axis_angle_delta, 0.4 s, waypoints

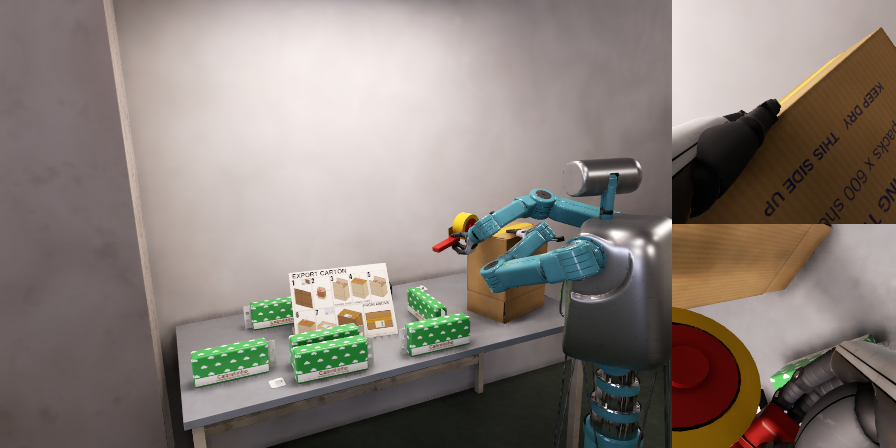R 581 61 1152, 98 -20 3, -2 -26 -97, 16, tips 15 31 124, 24 63 126, 6 62 125. L 434 -210 1071, 34 -34 -88, -75 46 -47, 30, tips 56 -104 74, 27 -144 97, 4 -154 102. Base. Camera -392 1567 1607, 73 -66 -21, -68 -73 -5

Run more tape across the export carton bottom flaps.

right position: 0.0 0.2 -1.6; rotation: -0.98 0.20 0.01 0.5; gripper: 0.1; thumb: -0.6 2.3 -0.8; index: -0.2 -1.6 -0.5; middle: 0.0 -0.9 -0.4
left position: 0.0 0.1 -0.8; rotation: 0.51 0.86 0.02 2.5; gripper: 1.5; thumb: 0.0 0.0 0.0; index: -0.1 0.1 0.1; middle: -0.1 1.6 1.5
base: 0.0 0.0 0.0
